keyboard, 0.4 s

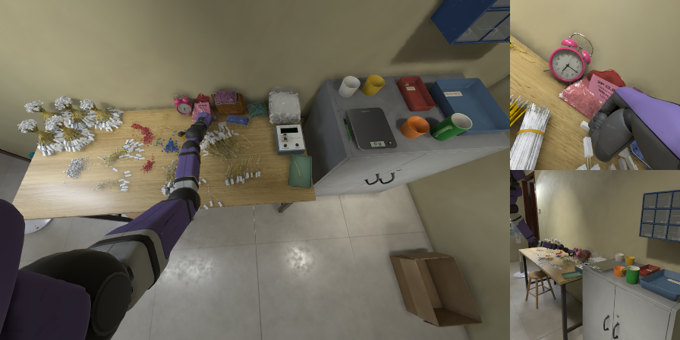R -277 797 588, 0 94 33, 2 -33 94, 0, tips 22 45 80, 18 50 119, 6 37 88, -9 32 78, -19 32 71. Base. Camera 813, 0 93 36, 100 0 0

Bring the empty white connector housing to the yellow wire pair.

> a24 s12
